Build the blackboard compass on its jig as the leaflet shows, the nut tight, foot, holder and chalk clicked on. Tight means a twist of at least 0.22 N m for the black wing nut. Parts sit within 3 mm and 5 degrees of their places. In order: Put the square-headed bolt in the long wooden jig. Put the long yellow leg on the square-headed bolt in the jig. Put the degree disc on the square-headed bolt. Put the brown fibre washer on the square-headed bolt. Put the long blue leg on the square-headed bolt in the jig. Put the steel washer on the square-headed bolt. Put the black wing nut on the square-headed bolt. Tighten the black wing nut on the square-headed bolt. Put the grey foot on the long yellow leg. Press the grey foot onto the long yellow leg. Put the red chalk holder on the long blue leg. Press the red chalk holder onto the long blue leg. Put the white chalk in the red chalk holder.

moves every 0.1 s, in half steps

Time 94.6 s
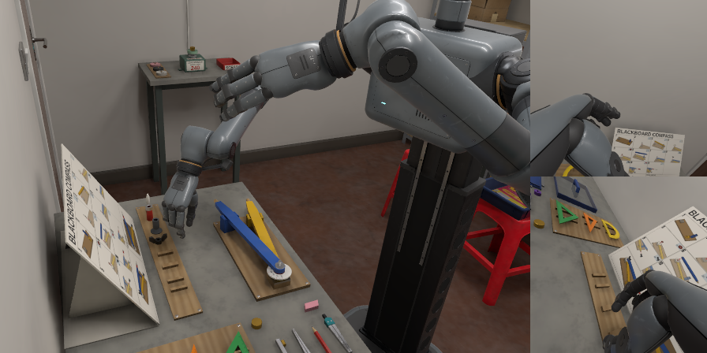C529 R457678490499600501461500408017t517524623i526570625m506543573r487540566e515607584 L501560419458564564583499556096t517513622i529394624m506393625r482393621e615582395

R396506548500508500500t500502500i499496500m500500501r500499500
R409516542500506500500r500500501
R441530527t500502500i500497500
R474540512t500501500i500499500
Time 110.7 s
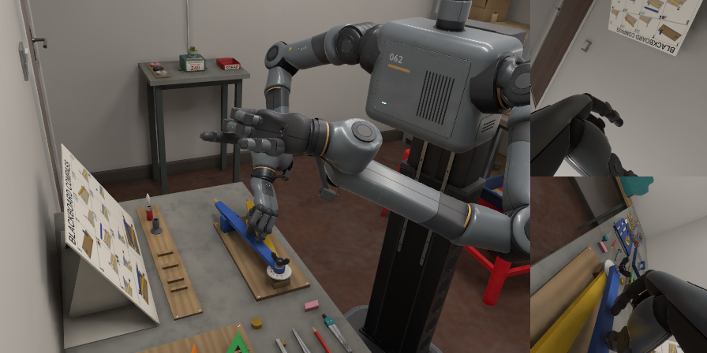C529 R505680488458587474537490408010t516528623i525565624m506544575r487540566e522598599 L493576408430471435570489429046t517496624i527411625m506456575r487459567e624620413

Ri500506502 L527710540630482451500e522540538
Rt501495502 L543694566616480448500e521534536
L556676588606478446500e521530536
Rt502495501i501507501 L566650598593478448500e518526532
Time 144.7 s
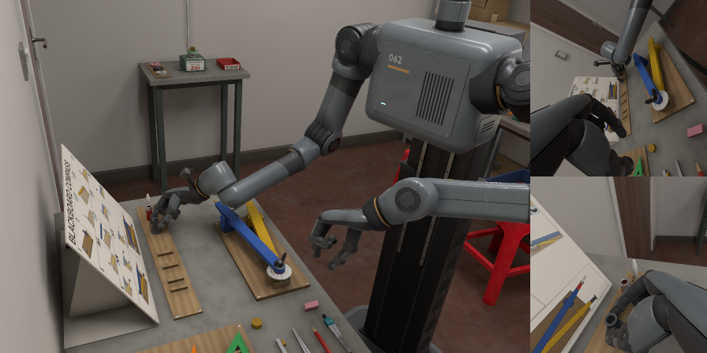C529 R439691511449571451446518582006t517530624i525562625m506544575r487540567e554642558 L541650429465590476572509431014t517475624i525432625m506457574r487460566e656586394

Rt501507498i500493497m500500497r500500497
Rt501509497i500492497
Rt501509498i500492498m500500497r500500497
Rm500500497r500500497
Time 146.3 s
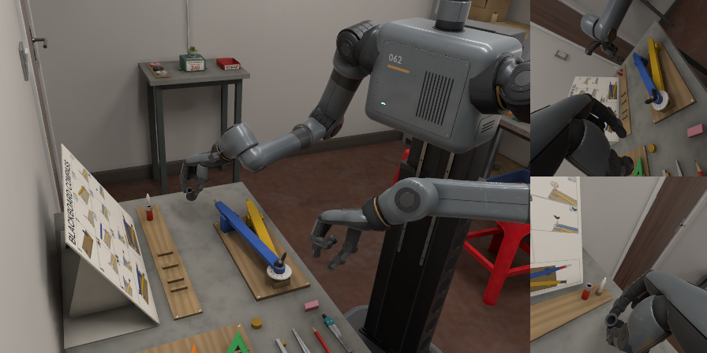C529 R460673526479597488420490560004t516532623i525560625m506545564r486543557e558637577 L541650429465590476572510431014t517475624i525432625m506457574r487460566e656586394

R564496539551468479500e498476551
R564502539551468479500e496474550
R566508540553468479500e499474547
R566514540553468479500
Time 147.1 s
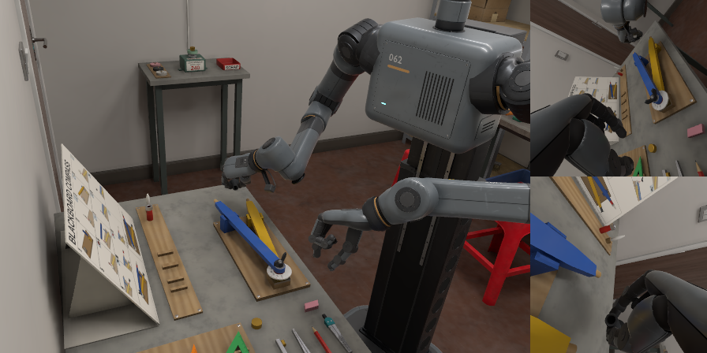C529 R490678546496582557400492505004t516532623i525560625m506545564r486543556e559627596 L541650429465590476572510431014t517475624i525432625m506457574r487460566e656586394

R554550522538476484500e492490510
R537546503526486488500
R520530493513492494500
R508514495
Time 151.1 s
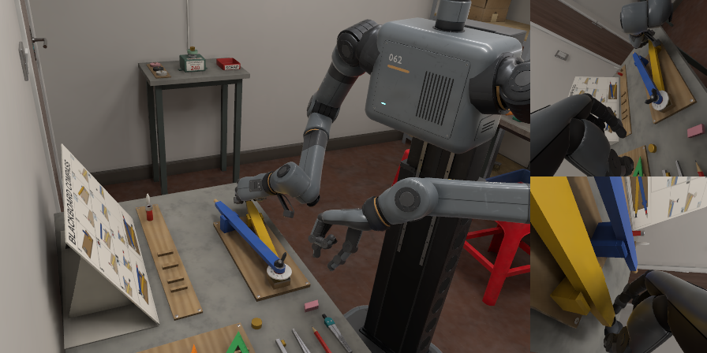C529 R500687541495567574400500493015t516525623i525568625m506544574r487540567e556631589 L541650429465590476572509431014t517475624i525432625m506457574r487460566e656586394

R489466479490500498500m500500501
R462452492472498496500
R440444511453496493500
R441450527442496491500
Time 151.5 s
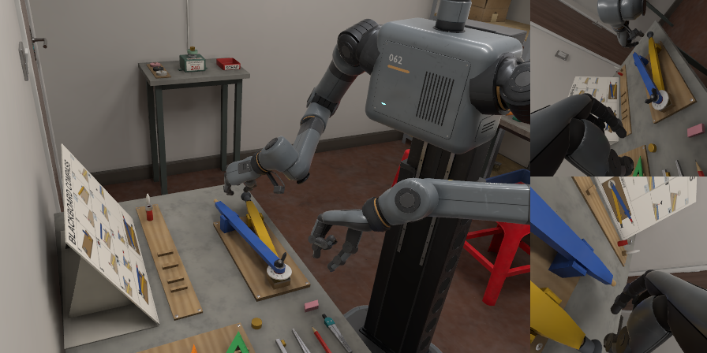C529 R491677539497584554401503490015t516525623i525568625m506544575r487540567e557628594 L541650429465590476572510431014t517475624i525432625m506457574r487460566e656586394

R453462533437494491500e540440575
R468474535437494491500e555438568
R481482533437496491500
R491492535437496491500
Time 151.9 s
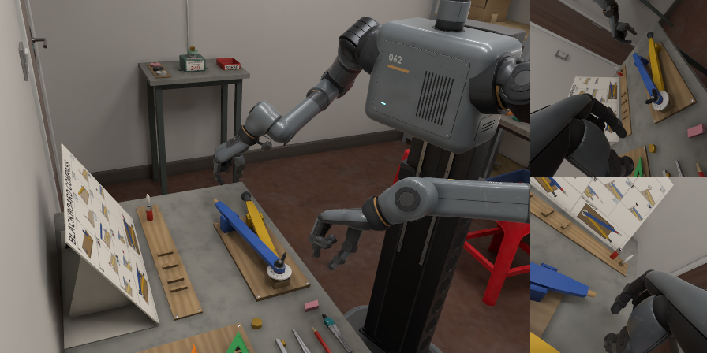C529 R485673545504599509401505484015t516525623i525568625m506544575r487540567e568615609 L541650429465590476572510431014t517475624i525432625m506457574r487460566e656586394

R500502539437496491500
R510512540437496491500
R518518537441496492500e526426538
R519518529453498495500
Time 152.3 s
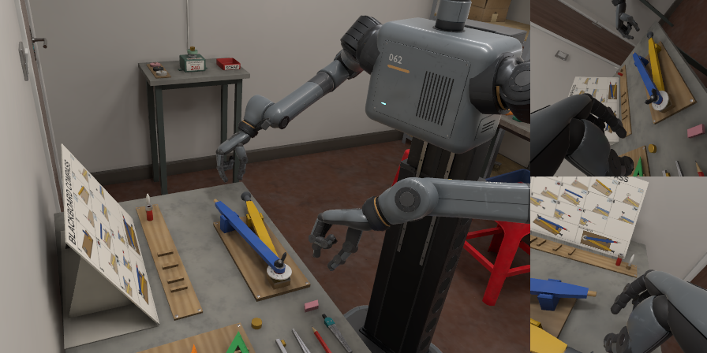C529 R488675552511593466402504478015t516525623i525568625m506544575r487540567e578601617 L541650429465590476572510431014t517475624i525432625m506457574r487460566e656586394

R518518520467500496500
R520518514474498494500
R524518511476498495500
R523520513476500495500
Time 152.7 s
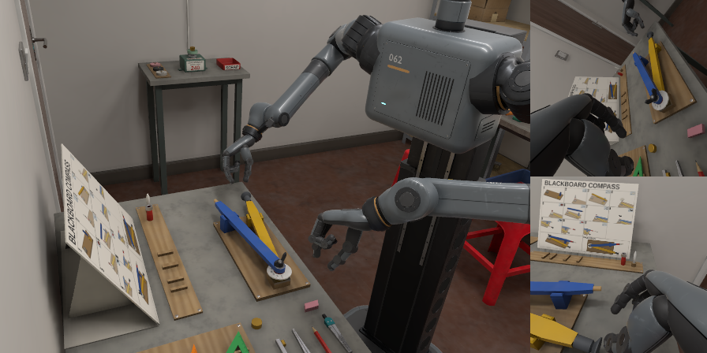C529 R492678554514585450403502477015t516525623i525568625m506544575r487540567e572587622 L541650429465590476572510431014t517475624i525432625m506457574r487460566e656586394

R526528516476500495500e351388499
R532534518476500495500e351420475
R533534519474500496500e405478475 Le500500500
R531532514475500497500
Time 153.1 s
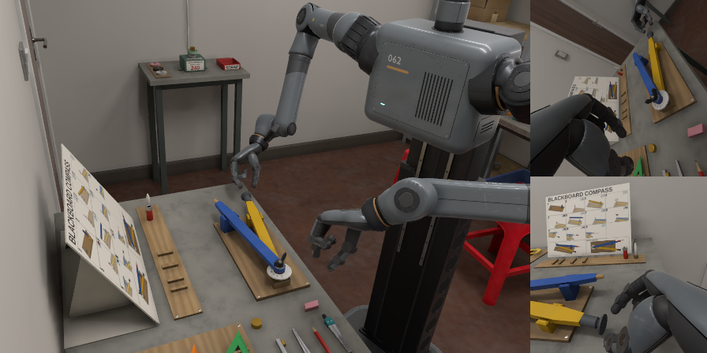C529 R498685557517574435403501476015t516525623i525568625m506544575r487540567e545572620 L541650429465590476572509431014t517475624i525432625m506457574r487460566e656586394

R526534504482498497500
R519536494490498498500
R509522493
R501508496
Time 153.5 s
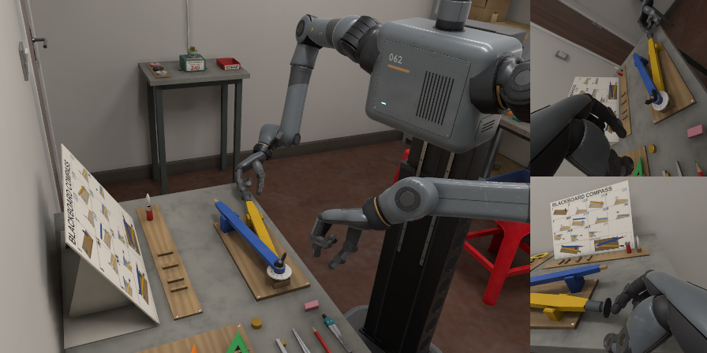C529 R502691557519568429403500475015t516525623i525568625m506544575r487540567e545580619 L541650429465590476572509431014t517475624i525432625m506457574r487460566e656586394

hold
hold
hold
R499498497
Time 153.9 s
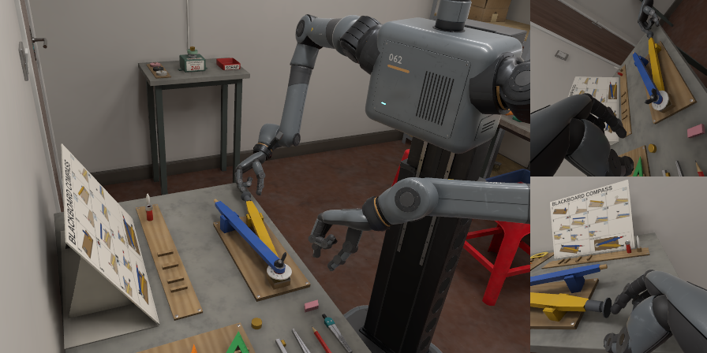C529 R502691557519568429403500475015t516525623i525568625m506544575r487540567e545580619 L541650429465590476572509431014t517475624i525432625m506457574r487460566e656586394

R497496492499498502500
R497496490
R501498492
R503500493
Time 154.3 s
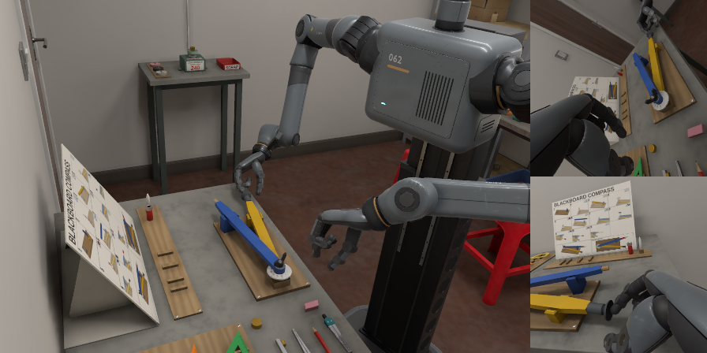C529 R502690555519568429403499474015t516525623i525568625m506544575r487540567e545580619 L541650429465590476572509431014t517475624i525432625m506457574r487460566e656586394

R504500489
R504500484
R505498481
R507498477
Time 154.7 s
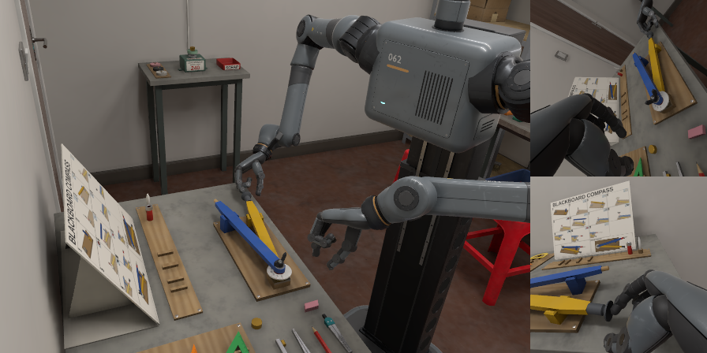C529 R502690555518568429403499475014t516525623i525567624m506544575r487540567e546580619 L541650429465590476572509431014t517475624i525432625m506457574r487460566e655586394

R508498473
R509498471i500503501 L502500494
R510498468
Ri500504501
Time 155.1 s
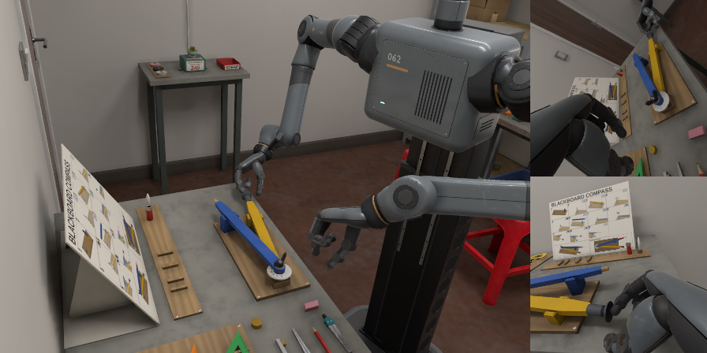C529 R502690555517568429403499476014t516524623i525566624m506544575r487540567e547580620 L541650430465590475572509431014t517475624i525432625m506457574r487460566e655586394

R510498468i500505502 L503502493502498501500
hold
Ri501506502
R510498469t501499500i501508502
R507498475i501509502
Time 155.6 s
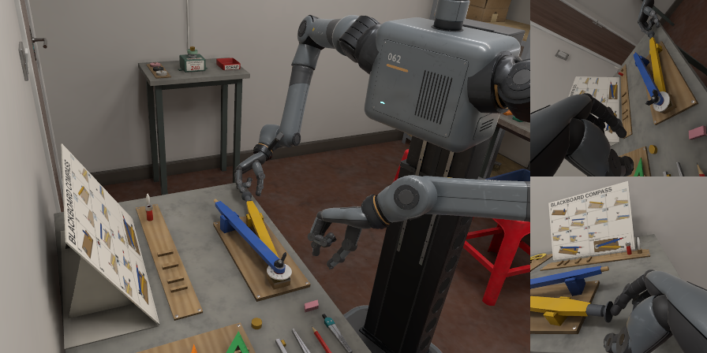C529 R502690555517568429403499476014t516524623i525566624m506544575r487540567e547580620 L541650430465590475572510431014t517475624i525432625m506457574r487460566e656586395

R505500481i501509502
R502500490i501509502
R497500501i501509502
R496500511i501508502 L499502497
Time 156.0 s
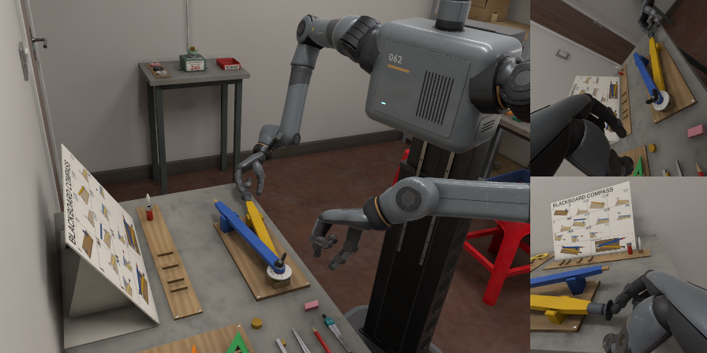C529 R502690555518568429403499475017t517524623i526570625m506544575r487540567e546580619 L541650429465590476572510432014t517475624i525432625m506457574r487460566e656586395

R490498520
R482490525504498501500i500499499 L497500503500502500500
R467478520505498504500i500495498
R435476501510496508500i500494499
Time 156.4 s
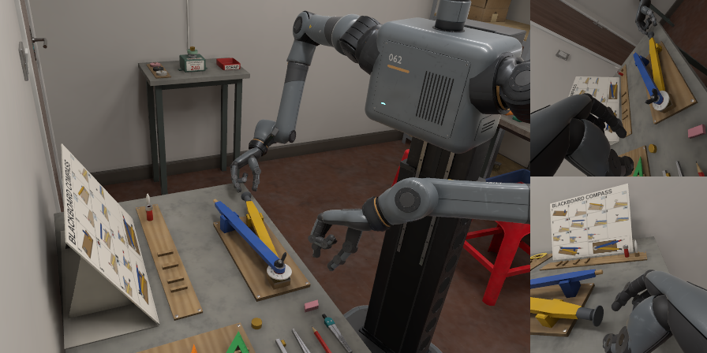C529 R497688559518569430404498473019t517523623i526573625m506544575r487540567e542576618 L541650429465590476572510431014t517475624i525432625m506457574r487460566e656586395

R405480479517494513500
R387484466520494516500i500498500
R381484459521494517500
R382484457523492517500
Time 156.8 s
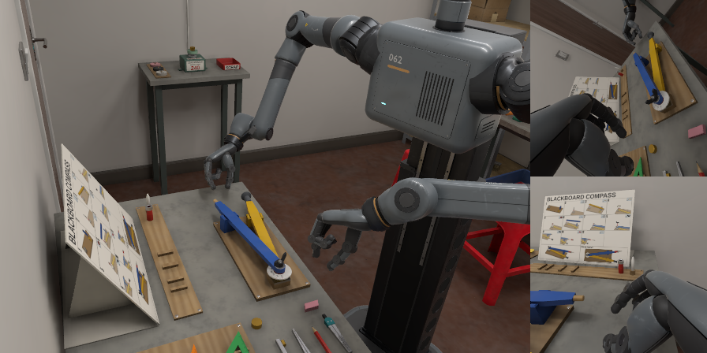C529 R474684553513580441405492468017t517523623i526569625m506544575r487540567e537578615 L541650429465590476572510431014t517475624i525432625m506457574r487460566e655586394

R382482455526490521500 L503500499
R384480450531490527500
R388482445537488531500
R390480439543486533500
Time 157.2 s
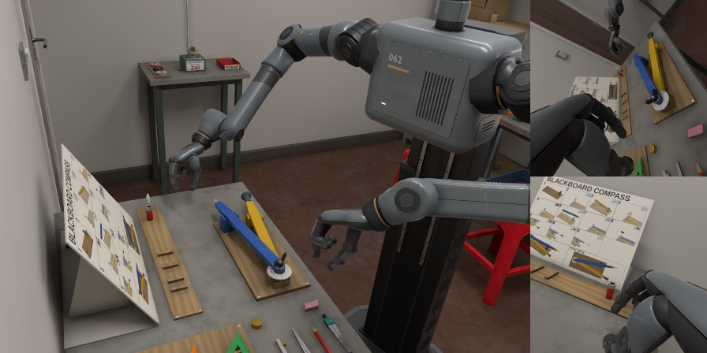C529 R448681543500592462411483458017t517523623i526569625m506544575r487540567e531590610 L541650429464590476572510431014t517475624i525432625m506457574r487460566e656586394

R398480436544486536500
R416484434547486539500
R438488433551484541500
R467492436552484543500
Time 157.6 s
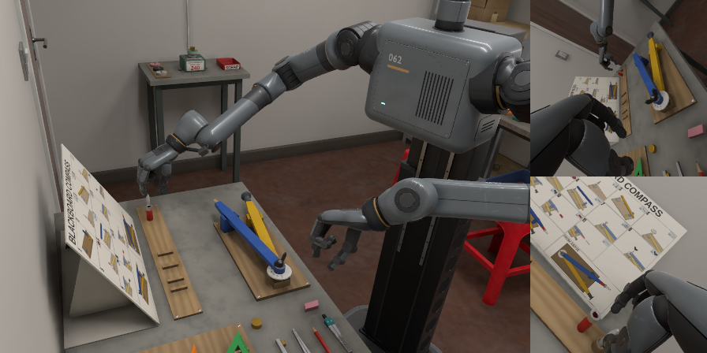C529 R429677530476597495422478441017t517523623i526569625m506544575r487540567e528609597 L541650429465590476572510431014t517475624i525432625m506457574r487460566e656586394

R499496442552484543500
R540504451550484543500 L502498501
R565510463545486539500
R546526485531490527500e542538484
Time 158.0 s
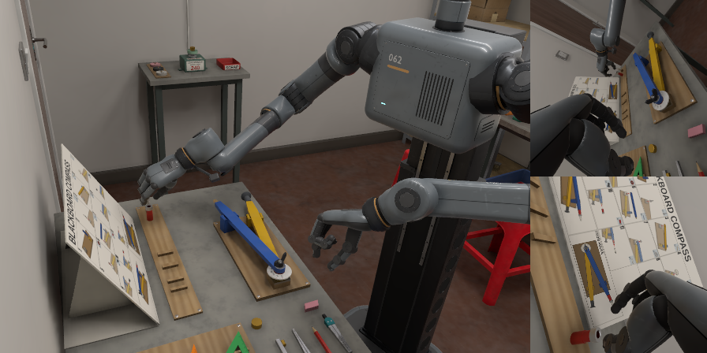C529 R434677520447581525437481425017t517523623i526569625m506544575r487540567e536624588 L541650429465590476572510431014t517475624i525432625m506457574r487460566e656586394

R511536500516494515500e519522484
R496530505
hold
hold
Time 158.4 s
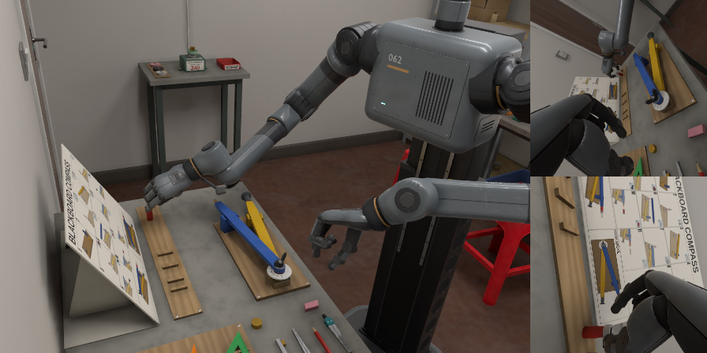C529 R435682521441576529440483422017t517523623i526569625m506544575r487540567e539627585 L541650429465590476572510431014t517475624i525432625m506457574r487460566e656586394

hold
hold
hold
hold
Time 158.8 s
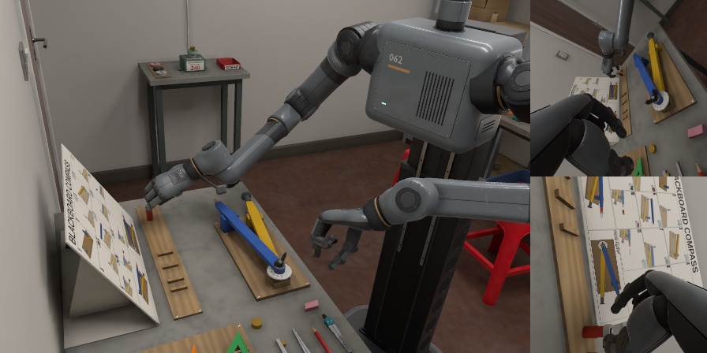C529 R435682521441576529440483422017t517523623i526569625m506544575r487540567e539627586 L541650429464590476572510431014t517475624i525432625m506457574r487460566e656586394

R493516506
R487530512502502501500
R482532513
R481526510
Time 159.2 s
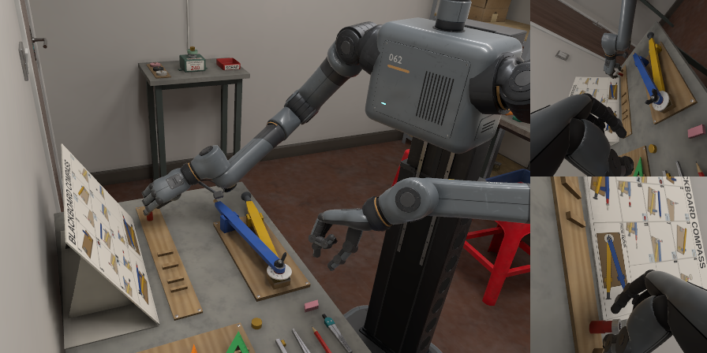C529 R432687523441575530439483422017t517523623i526569625m506544575r487540567e539629583 L541650429464590476572510431014t517475624i525432625m506457574r487460566e656586394

R489518507
hold
hold
hold
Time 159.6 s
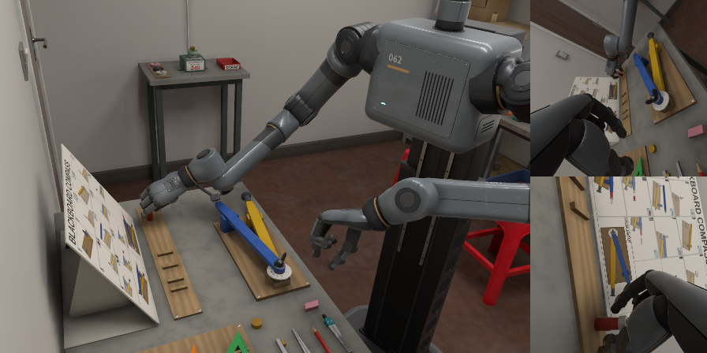C529 R431690523441575530439483422017t517523623i526569625m506544575r487540567e539629581 L541650429464590476572510431014t517475624i525432625m506457574r487460566e656586394

hold
R497498501t500502500i500497500
R495498502t500504500i500495500
Ri500495500
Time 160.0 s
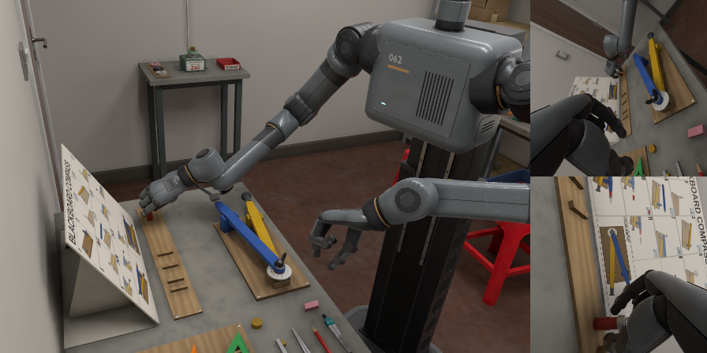C529 R430689524442575530439483422013t517526623i525566625m506544575r487540567e538629581 L541650429464590476572510431014t517475624i525432625m506457574r487460566e656586394

Rt500504500i500495500
Rt500504500i500495500
Ri499495500
Rt499504500i499494500
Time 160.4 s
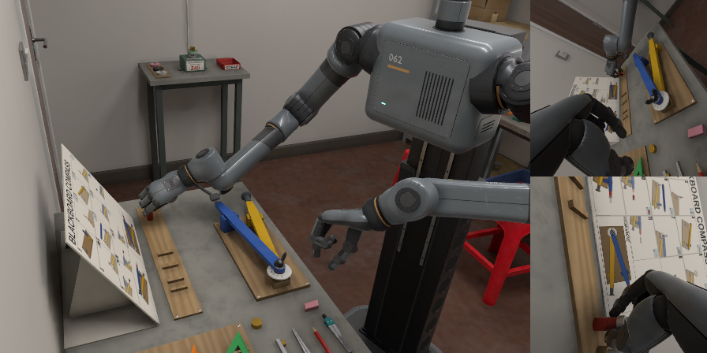C529 R430689524441575530439483422006t517530624i525560625m506544575r487540567e538629581 L541650429464590476572510431014t517475624i525432625m506457574r487460566e656586394

Rt499504500i499494500
Rt500501500i500498499
Rt501504499i499495498m500500499r500500499
Rt502509497i499491496m500500497r500500497
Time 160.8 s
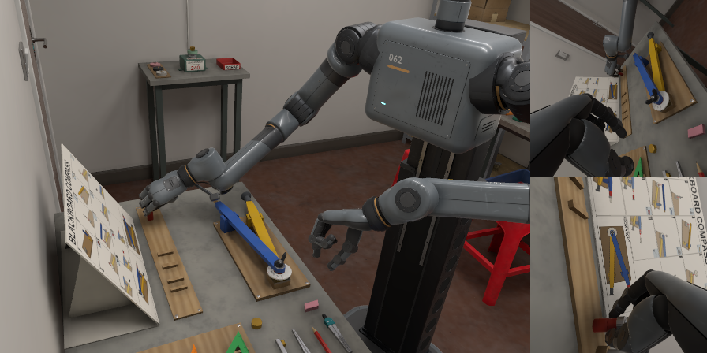C529 R430689524441575530439483422004t517531624i524558625m506544574r487540566e538629581 L541650429464590476572510431014t517475624i525432625m506457574r487460566e656586394

Rt502511497i499490496
Rm500500497r500500497
Rt502511497i499489496m500500497r500500497
Rm500500497r500500497
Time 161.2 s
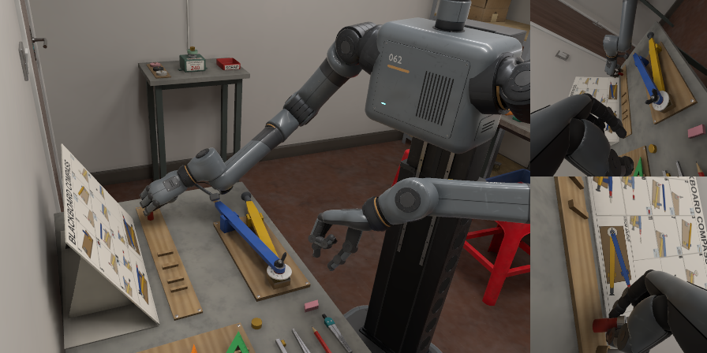C529 R430689524441575530439483422003t516532623i524557625m506544570r487540562e538629581 L541650429464590476572510431014t517475624i525432625m506457574r487460566e656586394

Rm500500497r500500497
hold
R500496500m500500497r500501497
R500476500498500499500
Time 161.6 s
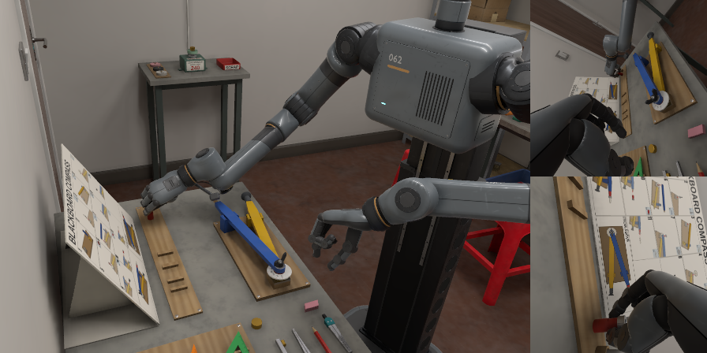C529 R430688524442576530439483422003t516532623i524557625m506544567r487541559e538629581 L541650429464590476572510431014t517475624i525432625m506457574r487460566e656586394

R503450503497500497500
R511420511487502489500m500500497r500501498
R523400519478506479500
R535390526466508470500e483402590
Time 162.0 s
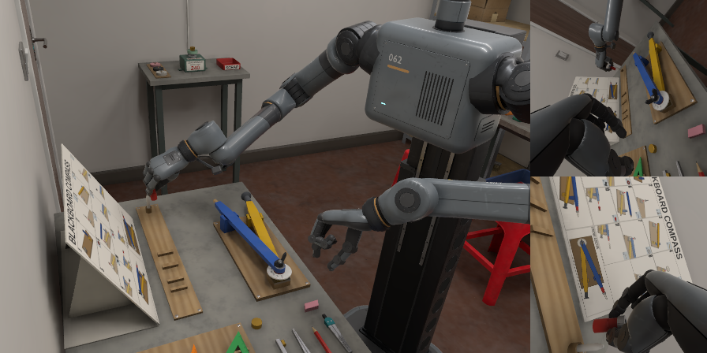C529 R434670526451585521435480427003t516532623i524557625m506544564r487542557e535619593 L541650429464590476572510431014t517475624i525432625m506457574r487460566e656586394

R542394531460510464500e492388589
R547416533454510457500
R551442534451510456500
R552466537449512455500
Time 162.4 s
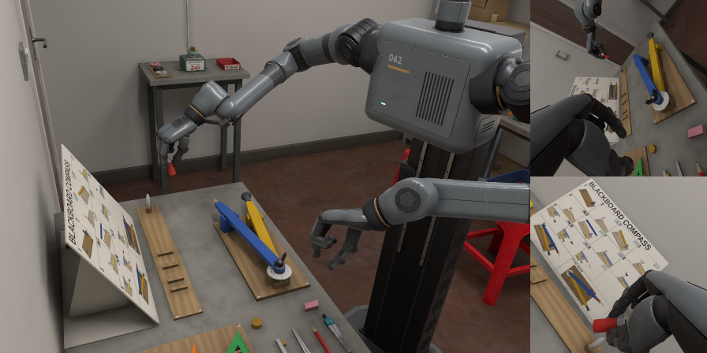C529 R445654533480598491424479439003t516532623i524557625m506544564r487542556e536596610 L541650429464590476572510431014t517475624i525432625m506457574r487460566e656586394

R550486536452512456500
R536500529463508467500
R523508519474506477500e491430507
R518512515481506482500e478434496
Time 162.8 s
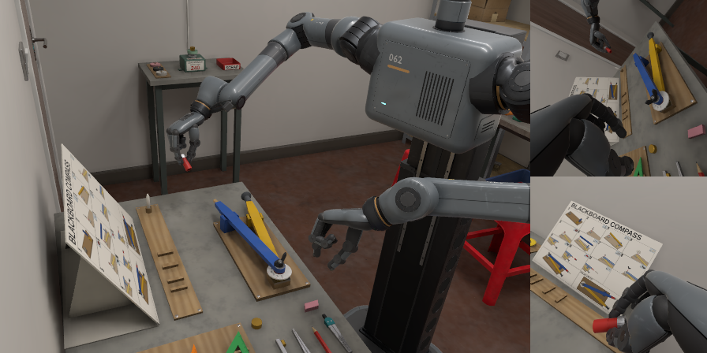C529 R453655537501594467416483448003t516532623i524557625m506544564r487542556e538578616 L541650429464590476572510431014t517475624i525432625m506457574r487460566e656586394

R518514515483504483500e475434493
R517516517485506484500e483464494
R521526519480506480500e520530510
R532548523469508473500t504510497m500501500r500501500e554606516
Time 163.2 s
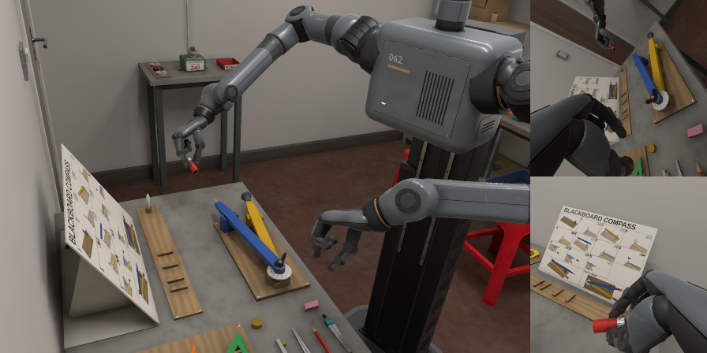C529 R457659541510589456412487454003t516532623i524557625m506544564r487542556e537573616 L541650429465590476572510431014t517475624i525432625m506457574r487460566e656586394

R543566523463506469500e569642505
R543588523463506469500e560638482
R540602518466506472500e541624464
R533588502477504481500e524586464
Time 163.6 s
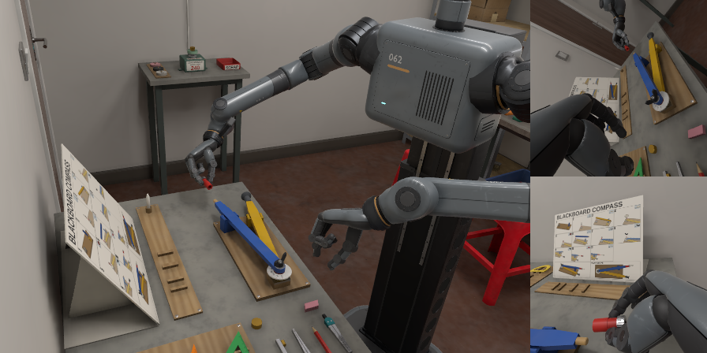C529 R468679545527568431408497461003t517532623i524558625m506545563r486543556e549603613 L541650429464590476572510431014t517475624i525432625m506457574r487460566e656586394

R528564489487502489500e512552475
R516532491e505522487
R505510498
hold
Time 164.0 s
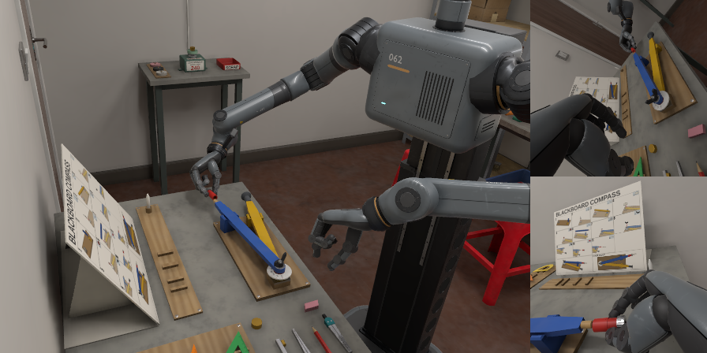C529 R470685543529564429408499462003t517532623i524558625m506545563r486543556e551610609 L541650429464590476572510431014t517475624i525432625m506457574r487460566e656586394

hold
hold
hold
hold
R500500500500502500500
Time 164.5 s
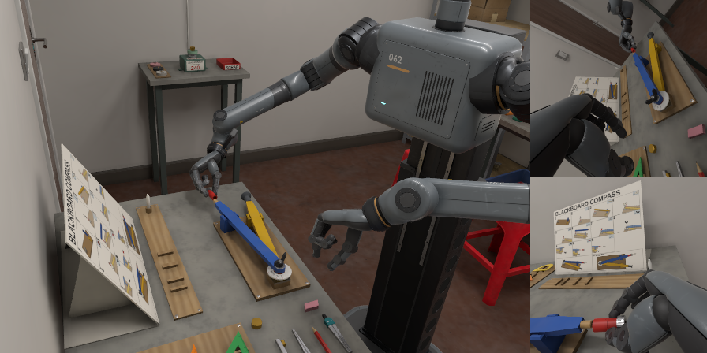C529 R470685543529564429408499462003t517532623i524558625m506545563r486543556e551610609 L541650429465590476572510431014t517475624i525432625m506457574r487460566e656586394

R500504496498504499500
R501506492498504499500
R504502491
R506500489
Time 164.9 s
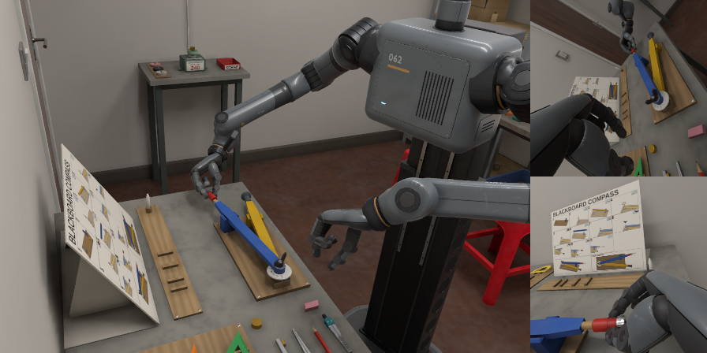C529 R471686542527564428407499464003t517532623i524558625m506545563r486543556e552610609 L541650429465590476572510431014t517475624i525432625m506457574r487460566e656586394

R506500489
R505500491
R505498491
R506498489
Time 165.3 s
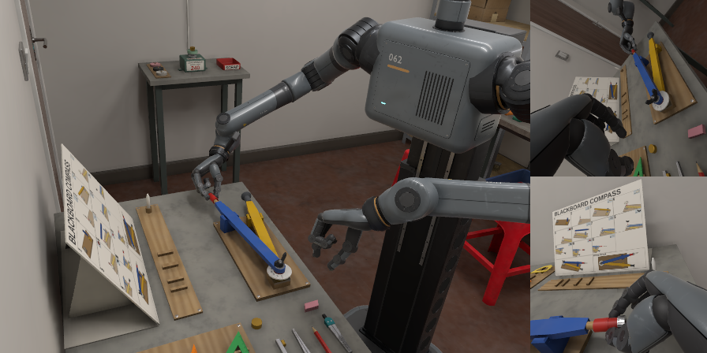C529 R472686540527564428407499464003t517532623i524558625m506545563r486543556e552610609 L541650429465590476572510431014t517475624i525432625m506457574r487460566e656586394

R509500488
R509500486
R510500485501500498500
R509500486
